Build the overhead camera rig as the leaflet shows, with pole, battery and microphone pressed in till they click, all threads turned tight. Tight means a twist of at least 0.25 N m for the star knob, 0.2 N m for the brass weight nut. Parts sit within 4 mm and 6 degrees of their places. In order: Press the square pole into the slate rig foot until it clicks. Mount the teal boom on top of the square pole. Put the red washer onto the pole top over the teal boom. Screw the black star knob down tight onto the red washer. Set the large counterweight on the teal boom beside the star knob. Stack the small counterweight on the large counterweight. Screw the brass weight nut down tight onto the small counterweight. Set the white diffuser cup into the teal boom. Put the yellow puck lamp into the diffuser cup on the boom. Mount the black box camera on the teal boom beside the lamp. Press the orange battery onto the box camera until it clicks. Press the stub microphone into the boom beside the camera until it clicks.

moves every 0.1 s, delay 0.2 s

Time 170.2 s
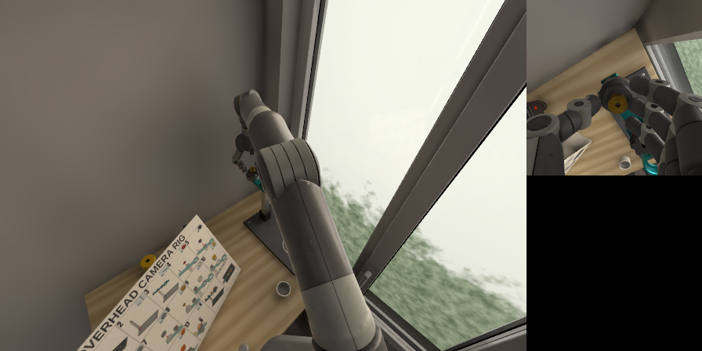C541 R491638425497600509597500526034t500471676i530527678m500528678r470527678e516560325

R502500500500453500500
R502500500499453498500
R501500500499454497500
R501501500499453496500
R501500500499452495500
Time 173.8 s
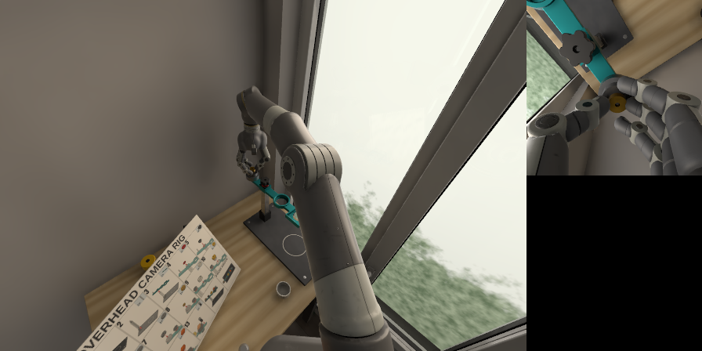C541 R493637426499600500400499503019t500483674i530512675m500525679r470511675e529566334

R498501498499549500500i500498500
R498501499499549500500t500512496i500499500r500499500
R498502499499550501500t500510496
R498501499499550503500t500509497i500501501r500500501e501497498
R499502500499550504500t500508497m500484495r500501501
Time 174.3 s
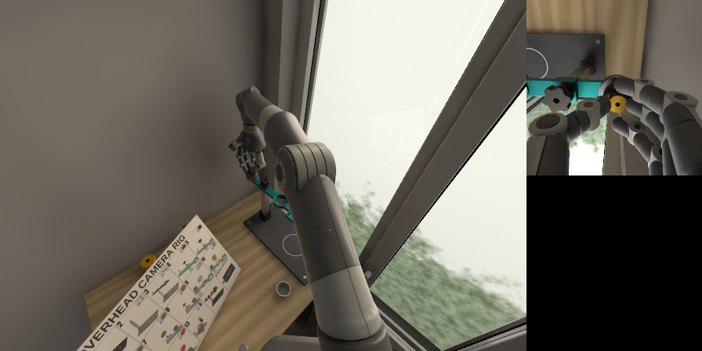C541 R493637425499600500452500588018t500484674i530509675m500525679r470508675e525565332

R499502500500549505500t500506498i500502501m500485496r500502501
R499501500501548505500t500505499i500502501m500486496r500502501
R499502500501547505500t500504499i500503501r500503501
R499502500501547503500t500503499m500487496
R498501500501547502500t500502500i500502501r500503501
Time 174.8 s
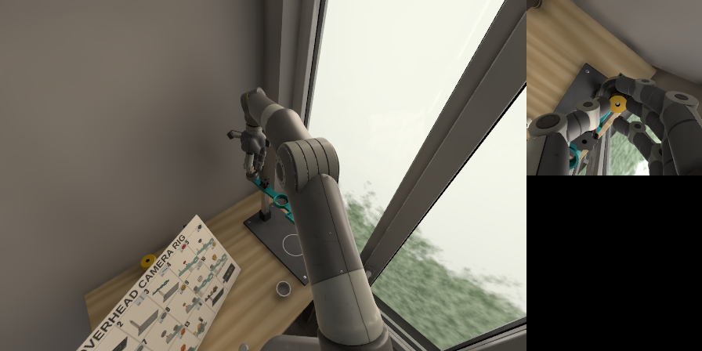C541 R492637425491600504542500591019t500483674i530511676m500525679r470510676e525560328

R498502500501547500500i500502501
R498502501499549499500m500486496
R498502502497551499500i500501500m500488496
R498502503495553499500t500502499i500501500m500489497r500501500
R499501502494554500500t500502499i500501500
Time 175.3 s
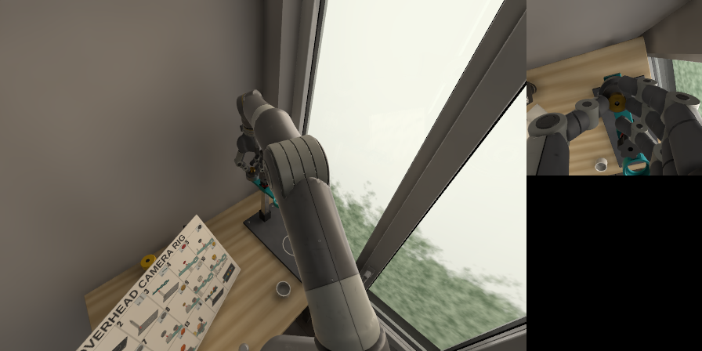C541 R492637426497600509595500530020t500481675i530513677m500524679r470513677e519558324

R499501502495554501500m500490497r500501500
R500501502496553501500t500505499m500489497
R500501502497553501500t500507497i500499499m500488496r500499499
R500501502499551501500t500508497i500498499m500487496r500498499
R500501501500540500500
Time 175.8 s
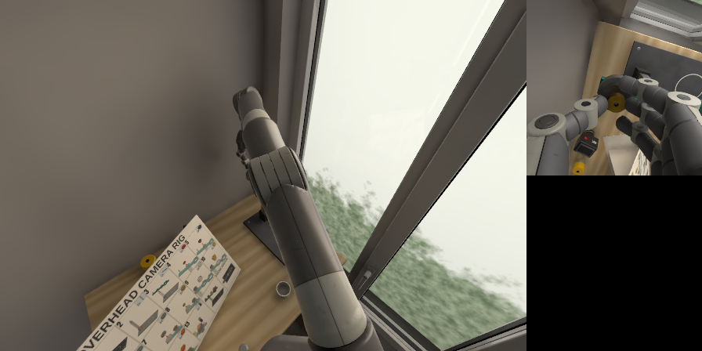C541 R492637426501600501575500434021t500480676i530514677m500524679r470514677e512567329

R500501500500527500500t500508498i500498500m500485496r500498500
R500501500500514500500t500510497i500498500m500484495r500498500
Rt500509497
Rt500508498m500486496
Rt500505498i500501500m500487496r500501500
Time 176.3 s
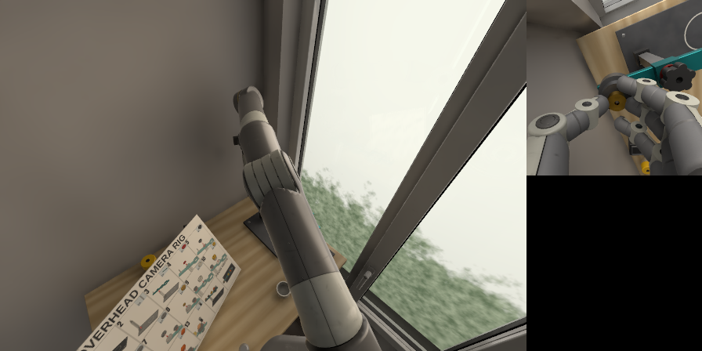C541 R492638427500600500530500405020t500481675i530511676m500524679r470511676e510570330

Rt500503499m500492497
Rt500501499i500501500m500498499r500501500
R501500501t500499500m500501500
R501497501t500498500i500502500m500502500r500502500
R501493500500497500500t500497500i500504500m500503500r500504500
R500489499500486500500t500495500i500508501m500504500r500508501
R499488499500474500500t500492500i500512501m500506499r500512501
R499490500500462500500i500511501m500501499r500511501
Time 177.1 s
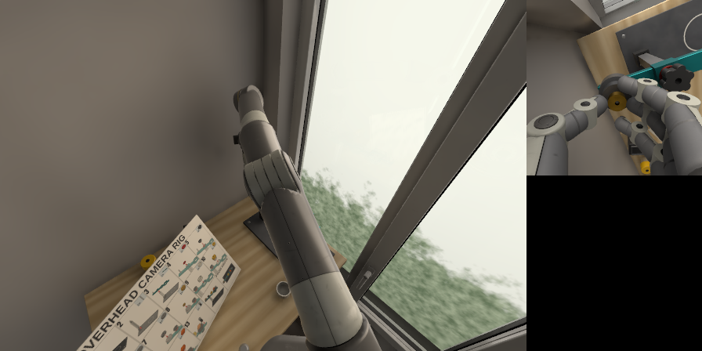C541 R492636427500600500535500406026t500478676i530514676m500527679r470514676e511570330

R499493499500453500500i500508501m500499499r500508501
R499495498502449499500m500497500
R499498497504447498500m500498500r500502501
R499499497505447498500
R500500497505448500500i500501500r500501500
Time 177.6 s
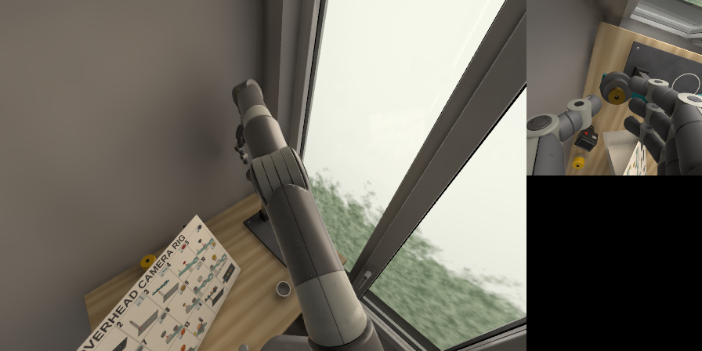C541 R491632426501600503592500461035t500471676i530526678m500529678r470526678e514565328

R502500497505449501500
R502499498504450501500
R501499499502451501500
R502500500500453500500
R503500500500460500500
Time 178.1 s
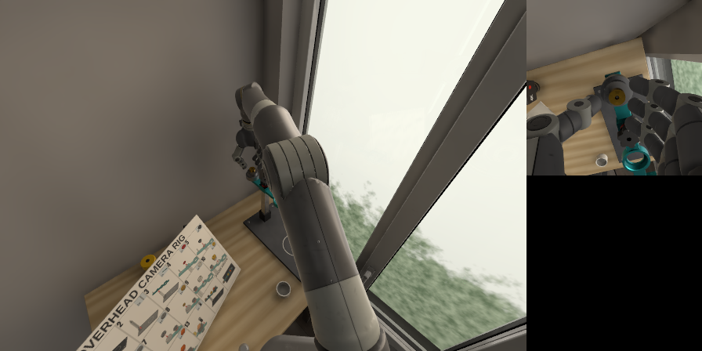C541 R491631425494599509583500556034t500471676i530527678m500528678r470527678e522557324

R501500500499469499500
R500499500499481499500
R500500500
R501500499500499500500
hold
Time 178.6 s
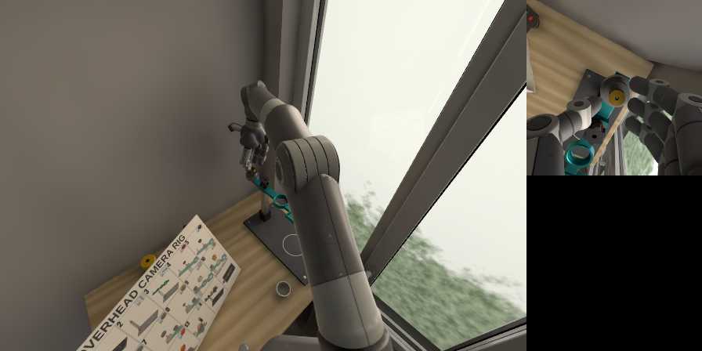C541 R492631425491600504538500592034t500471676i530527678m500528678r470527678e525559327

hold
Rt500494502i500508503m500505501r500509503
R500500500t500477506i500530506m500522505r500530506
Rt500459506i500569496m500544504r500569496
Rt500446500i500581482m500554499r500580482
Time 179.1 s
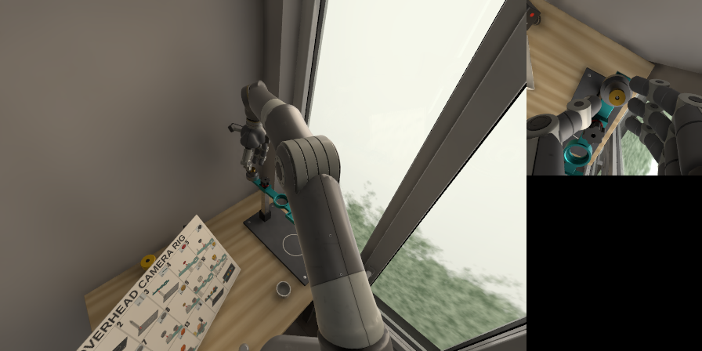C541 R492631425491600504538500592039t500468677i530531680m500530679r470532679e525559327

Rt500458496i500558480m500542495r500558481
Ri500527486r500528485
Rt500485495i500515489m500509497r500516489
Rt500492497i500511492r500512491
Rt500496498i500509493m500500499
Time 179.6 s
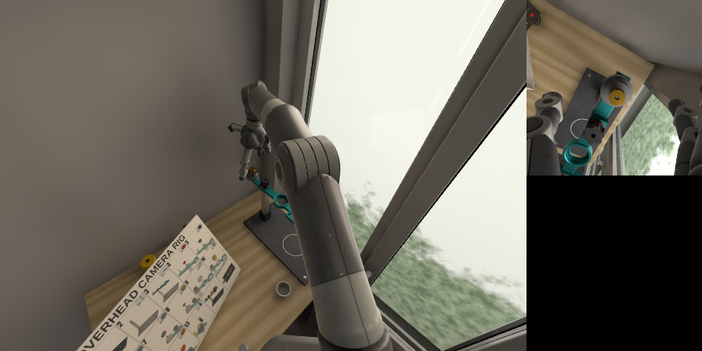C541 R492632425491600504538500592149t500415679i530613666m500587679r470613666e525559327

R500500502t500508499i500504496m500491500
R501500505t500510499m500489500
R501501505t500510499m500489499
Rt500509499m500490499
Rt500508500m500489500
